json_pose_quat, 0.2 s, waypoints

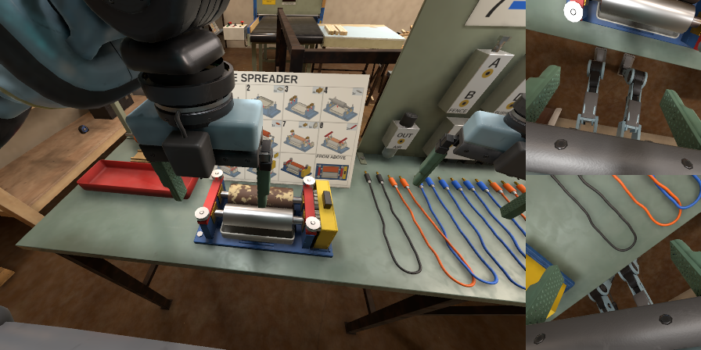R 433 -299 185, 0 -1 -100, -47 -88 1, 110. L 357 81 230, 0 0 -100, 0 -100 0, 103. Base. Head 6 46. Camera 206 8 429, 69 7 -72, 10 -100 0
{"right": {"position": [0.433, -0.299, 0.185], "rotation": [0.004, 0.970, -0.244, 0.002], "gripper": 0.110}, "left": {"position": [0.357, 0.081, 0.230], "rotation": [0.001, 1.000, 0.000, 0.000], "gripper": 0.103}, "base": [0.000, 0.000, 0.000], "head": [0.100, 0.800]}

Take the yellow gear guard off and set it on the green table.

{"right": {"position": [0.434, -0.299, 0.185]}, "left": {"position": [0.372, 0.057, 0.219], "rotation": [0.000, 1.000, 0.000, 0.000], "gripper": 0.063}}
